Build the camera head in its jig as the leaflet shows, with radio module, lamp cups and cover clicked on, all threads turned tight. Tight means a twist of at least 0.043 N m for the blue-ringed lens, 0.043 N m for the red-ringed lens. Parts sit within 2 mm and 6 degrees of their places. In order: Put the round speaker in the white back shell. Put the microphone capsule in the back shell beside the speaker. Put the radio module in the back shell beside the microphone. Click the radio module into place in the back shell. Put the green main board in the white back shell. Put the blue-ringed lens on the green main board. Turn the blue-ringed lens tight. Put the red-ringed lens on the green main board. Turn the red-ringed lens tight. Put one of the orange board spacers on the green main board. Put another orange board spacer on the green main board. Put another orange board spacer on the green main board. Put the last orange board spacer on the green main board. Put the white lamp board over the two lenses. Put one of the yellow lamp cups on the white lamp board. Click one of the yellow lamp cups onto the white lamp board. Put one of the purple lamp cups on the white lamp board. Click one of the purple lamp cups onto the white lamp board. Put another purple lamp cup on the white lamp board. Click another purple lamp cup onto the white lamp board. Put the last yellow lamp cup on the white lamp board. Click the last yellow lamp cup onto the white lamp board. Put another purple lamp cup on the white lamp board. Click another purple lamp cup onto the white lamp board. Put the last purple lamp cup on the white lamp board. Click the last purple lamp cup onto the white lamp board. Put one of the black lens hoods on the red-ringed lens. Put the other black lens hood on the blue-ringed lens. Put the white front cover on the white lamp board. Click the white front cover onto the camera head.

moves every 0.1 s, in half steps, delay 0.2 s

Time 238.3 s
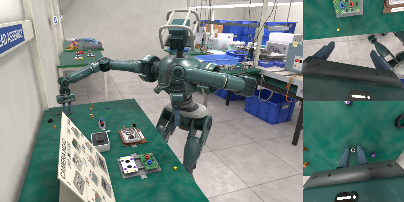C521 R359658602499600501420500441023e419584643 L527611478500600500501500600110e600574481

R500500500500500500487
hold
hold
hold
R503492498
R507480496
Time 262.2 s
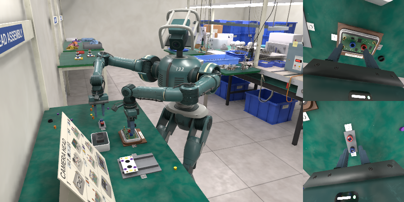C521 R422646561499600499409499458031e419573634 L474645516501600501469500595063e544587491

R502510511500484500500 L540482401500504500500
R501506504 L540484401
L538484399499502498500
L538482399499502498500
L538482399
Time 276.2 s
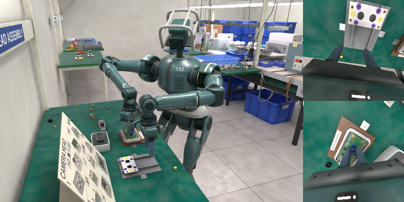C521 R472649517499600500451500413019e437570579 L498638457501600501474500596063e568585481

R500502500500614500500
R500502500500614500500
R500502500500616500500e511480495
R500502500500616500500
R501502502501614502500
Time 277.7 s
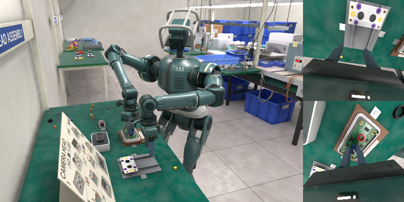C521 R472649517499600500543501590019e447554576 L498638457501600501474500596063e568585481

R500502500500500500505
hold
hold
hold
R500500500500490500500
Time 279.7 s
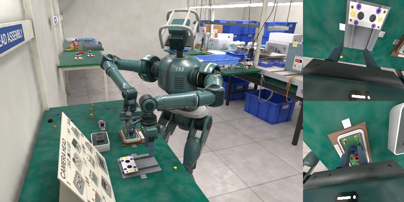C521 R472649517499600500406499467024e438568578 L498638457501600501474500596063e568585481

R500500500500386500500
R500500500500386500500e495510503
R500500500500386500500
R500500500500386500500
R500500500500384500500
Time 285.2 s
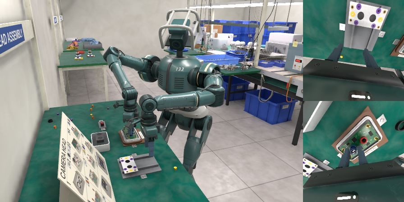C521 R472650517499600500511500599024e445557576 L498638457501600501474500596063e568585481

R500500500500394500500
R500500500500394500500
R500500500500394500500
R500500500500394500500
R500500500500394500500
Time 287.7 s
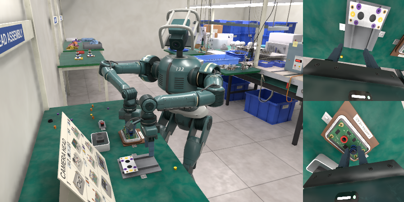C521 R472649517499600500598501481024e435577579 L498639457501600501474500596063e568585481

hold
hold
hold
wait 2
R500500500500508500497e503490498
R500500500500546500500
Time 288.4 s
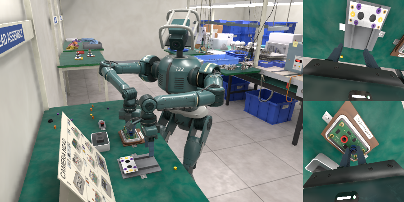C521 R472649517499600500598501481019e435577579 L498639457501600501474500596063e568585481

R500500500500588500500
R500500500500610500500
R500500500500614500500
R500500500500616500500
R500500500500616500500e505488497
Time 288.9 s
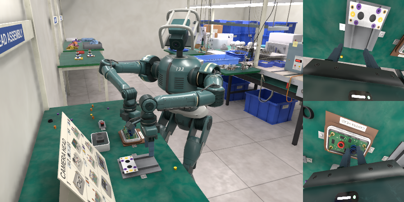C521 R472649517499600500568500427019e435575579 L498639457501600501474500596063e568585481

R500500500501614502500
R500502500501614502500
R500502500500614500500e506484498
R500502500500616500500
R501502502500616500500
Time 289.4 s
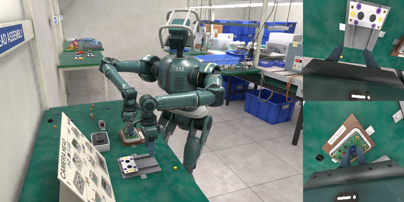C521 R472649517499600500471500404019e436572579 L498638457501600501474500596063e568584481

R501502502500616500500
R501502502501614502500
R500502500501614502500
R500502500500614500500e511480495
R500502500500616500500
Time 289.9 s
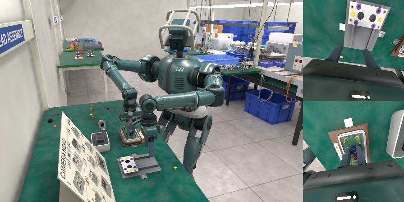C521 R472649517499600500403499477019e438568578 L498638457501600501474500596063e568585481

R500502500500616500500
R500502500500614500500
R500502500500614500500
R502502499501616502500
R502502499501616502500e519476492
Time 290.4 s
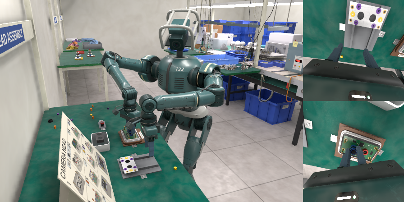C521 R472649517499600499431500573019e440564578 L498638457501600501474500596063e568585481

R500502500500616500500
R500502500500616500500
R500502500500608500500
R498500501500568500500
R498500501500528500500
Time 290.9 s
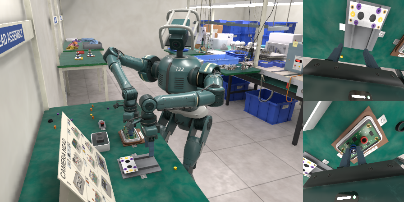C521 R472650517499600500518501598019e444558576 L498638457501600501474500596063e568585481

hold
hold
R500500500502500499505
hold
R500500500500500500500
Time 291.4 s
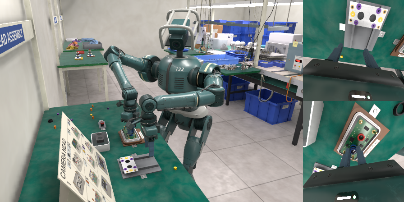C521 R472650517499600499547501588019e446556576 L498639457501600501474500596063e568585481

hold
R500498500
R500484500
R498470501500494500507
R492464506500472500500
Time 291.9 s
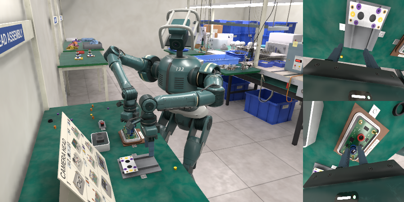C521 R472650517499600500547501588024e446556576 L498639457501600501474500596063e568585481

R483470514500448500500
R471478525500432500500
R461486531500424500500e466500540
R457494533500420500500
R457498536500418500500
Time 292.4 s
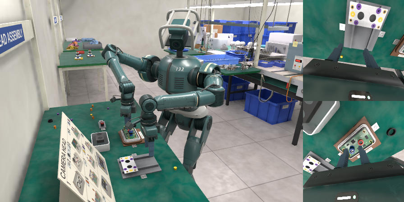C521 R468642520499600500517500599031e441554582 L498639457501600501474500596063e568585481

R457502536500418500500
R456502535500418500500
R456504535500418500500
R457504533500418500500
R459504535500418500500e477514544
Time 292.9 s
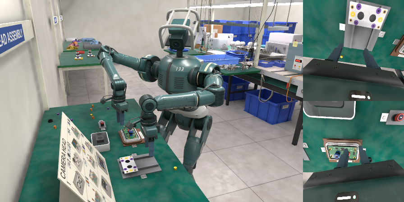C521 R456642530499600500440500580031e432558593 L498639457501600501474500596063e568584481

R459504535500418500500e480512545
R456504535500418500500e480514545
R456504535500418500500
R457504536500418500500
R459504535501418502500
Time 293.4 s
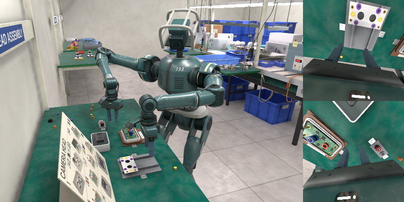C521 R444643539499600499402499518031e425562606 L498638457501600501474500596063e568585481

R457506533501418502500
R457508533500418500500e490514543
R459510535500418500500e492514542
R459514532500420500500e492516539
R466520528500428500500e494518531
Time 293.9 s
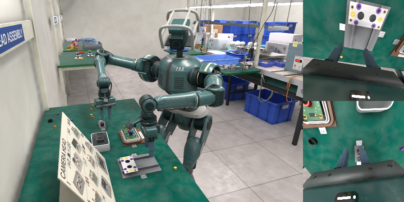C521 R434644548499600500412499453031e421567618 L498639457501600501474500596063e568585481

R474522522500440500500
R485520513500456500500
R493514504500472500500
R498508501500486500500
hold
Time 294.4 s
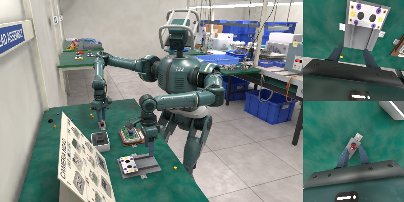C521 R426649554499600500453499412031e419571625 L498639457501600501474500596063e568585481

hold
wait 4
R501506497
R501512497501500502500
R502518499
R500520500
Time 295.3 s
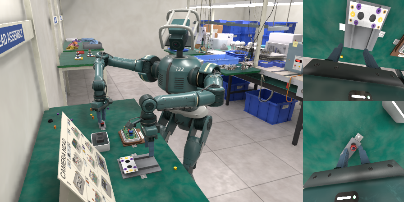C521 R426650554499600500459499409031e419572625 L498638457501600501474500596063e568585481

R500516500
R500510500500500500486
hold
hold
hold
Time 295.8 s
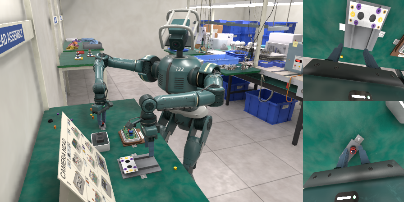C521 R426654554499600500459500409028e419573624 L498639457501600501474500596063e568585481

R500498500
R502486499500494500500
R505474497500484500500
R518466488500466500500
R535464477500446500500
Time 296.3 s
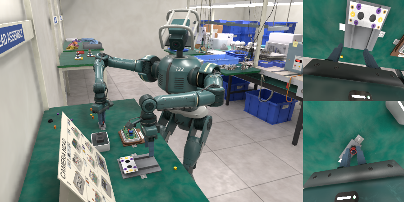C521 R426653554499600500462499408019e419573624 L498639457501600501474500596063e568585481

R553466467502430499500e507478464
R561472461502422499500e509478453
R566478458500420500500e510484447
R568482457500420500500e512490446
R568484457500420500500e514492445
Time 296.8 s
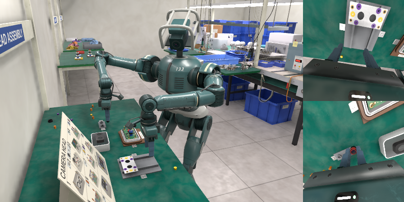C521 R438644546499600500517500402019e420568617 L498638457501600501474500596063e568585481

R566486458500420500500e517494443
R566488458499420498500e519496442
R566490458501422497500
R563498458502424499500
R561506461500430500500
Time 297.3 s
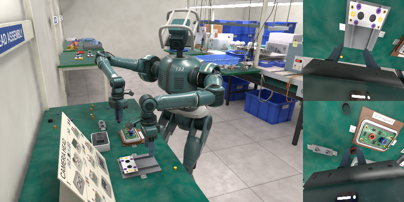C521 R456640535499600499579501438019e425566602 L498638457501600501474500596063e568585481

R548518470500438500500
R532526479499450498500
R517526489499464498500
R508520494498476501500
R503512498498488501500
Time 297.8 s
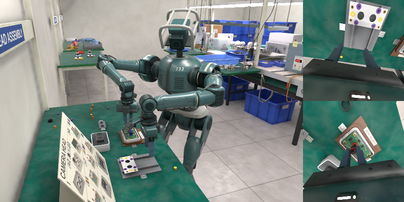C521 R468644527499600500599501490019e430570589 L498639457501600501474500596063e568584481

hold
hold
R498500501500500500500
hold
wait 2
R501502502e503494498
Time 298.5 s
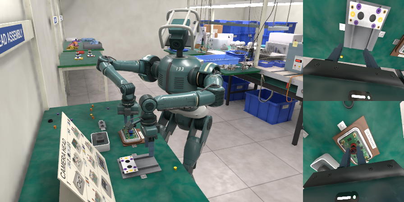C521 R469646527499600499600501498019e430572588 L498639457501600501474500596063e568584481

R499506503
R499508503
R498508501
R500506500
R500506500500508500500
R500504500500546500500
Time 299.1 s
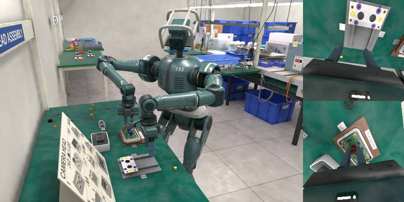C521 R469648527499600499600501498019e430571588 L498639457501600501474500596063e568585481

R500504500500588500500
R500504500500610500500e505488497
R500504500500616500500
R500502500500616500500
R500502500500616500500
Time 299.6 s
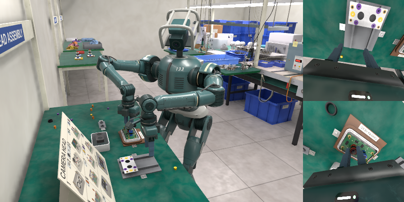C521 R469648527499600499586501449019e431570587 L498638457501600501474500596063e568585481

R500502500500616500500e504486499
R500502500500616500500
R498502501500616500500
R498502501500614500500e508482497
R499502503500614500500
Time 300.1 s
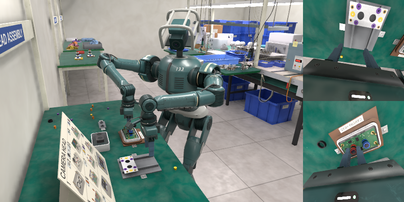C521 R469648527499600500498500400019e432567587 L498639457501600501474500596063e568585481

R499502503500614500500
R499502503500616500500
R499502503500616500500e511480495
R499502503500614500500
R499502503502614499500
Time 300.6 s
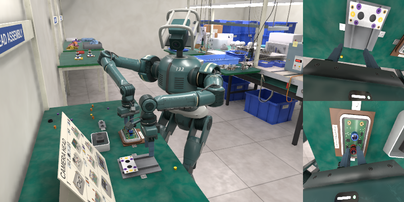C521 R469648527499600499413499451019e434563586 L498639457501600501474500596063e568585481

R501502502502614499500
R501502502501616502500e519474492
R501502502501616502500
R501502502502614499500
R499502503500614500500e508488497
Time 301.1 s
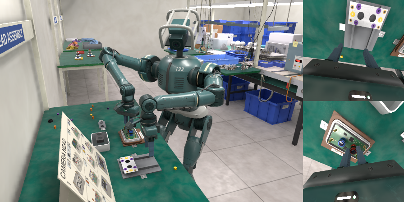C521 R469648527499600499409500542019e437558585 L498639457501600501474500596063e568585481

R500502500500614500500
R500502500500616500500e505494497
R500502500500608500500e497506499
R500502500500568500500
R500502500500526500500
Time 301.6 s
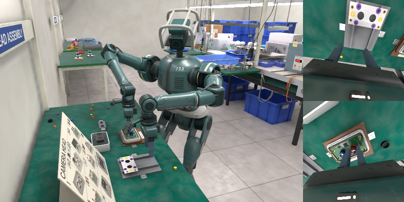C521 R469648527499600499501501600019e440554584 L498638457501600501474500596063e568584481

hold
hold
R500502500500498500505
hold
hold
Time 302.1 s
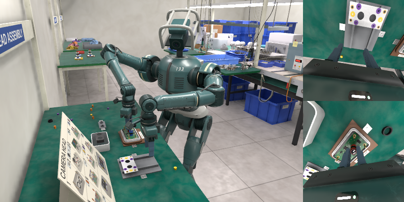C521 R469648527499600499531501595019e439554584 L498639457501600501474500596063e568584481

hold
R500500500500492500500
R500500500500454500500
R500500500500414500500
R500500500500392500500
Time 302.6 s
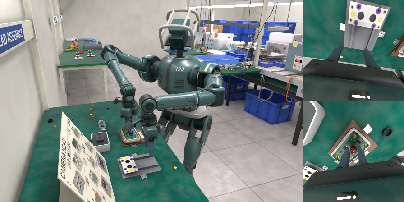C521 R469648527499600499526501597024e439555584 L498638457501600501474500596063e568584481

R500500500500388500500
R500500500500388500500
R499500498500388500500
R500500500500388500500e492516503
R500500500500386500500
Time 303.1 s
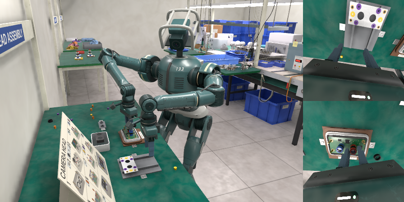C521 R469648527499600499435500576024e435561586 L498638457501600501474500596063e568584481

R500500500500386500500
R500500500500388500500
R500500500500388500500e494512502
R500500500500388500500
R500500500500388500500
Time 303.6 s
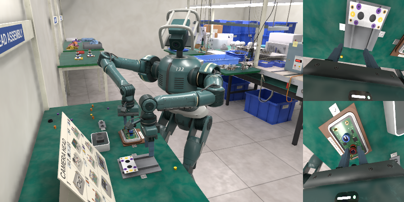C521 R469648527499600499401499483024e433566587 L498638457501600501474500596063e568585481

R500500500500386500500
R500500500500386500500e497510502
R500500500500388500500
R500500500500388500500
R500500500500388500500
